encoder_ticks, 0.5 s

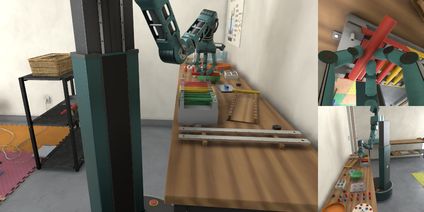R joints -94 24 99 15 -98 153, 34 431 127, 11 -15 -98, 58 -79 19, 17, tips 0 -22 153, 12 7 150, -12 7 150. Torso joints 712. Base. Camera 679 -504 355, -67 66 -33, 70 71 -1
976,2326,3178,2221,932,3793,17,0,-22,153,12,7,150,-12,7,150,712,0,0,2048

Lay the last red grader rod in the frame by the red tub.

896,2308,3181,2179,903,3824,2,0,-9,148,5,3,146,-4,2,145,712,0,0,2048
